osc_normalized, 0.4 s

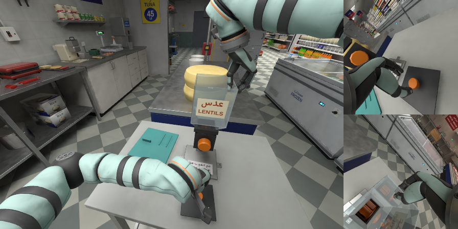R 568 -158 369, 3 20 -98, -12 -97 -21, 0, tips 13 34 104, 17 43 104, 4 43 104. L 413 -73 79, 0 0 -100, -77 64 0, 44, tips 12 -11 104, 17 -67 105, 4 -68 105. Base. Head 3 23. Camera 190 4 529, 83 5 -56, 5 -100 -1

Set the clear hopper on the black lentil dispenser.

[0.002, 0.001, -0.015, -0.007, 0.003, 0.000, 1.00, 0.000, 0.000, 0.000, 0.000, 0.000, 0.000, 0.000, 0.000, 0.000, 0.000, 0.000, 0.000, 0.000, 0.000, 0.000, -0.08, 0.000, 0.000, 0.000, 0.000, 0.000, 0.000, 0.000, 0.000, 0.000, 0.000, 0.000, 0.000, 0.000, 0.000]
